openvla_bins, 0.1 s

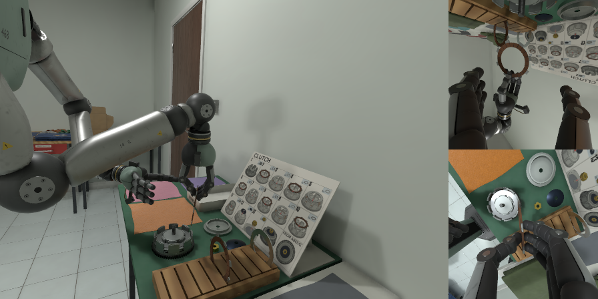R -77 117 646, -7 94 32, 100 6 6, 0, tips 0 -10 144, 23 7 146, 0 6 147, -23 6 146. L -194 116 726, 94 22 -25, 29 -16 94, 126, tips 0 75 145, 23 -74 147, 0 -74 146, -23 -74 147. Base. Camera 458, 7 -98 -19

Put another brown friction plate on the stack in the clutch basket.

130 125 131 129 138 131 0 128 128 128 128 128 128 128 128 128 128 128 128 128 128 128 128 128 128 255 128 128 128 128 128 128 128 128 128 128 128 128 128 128 128
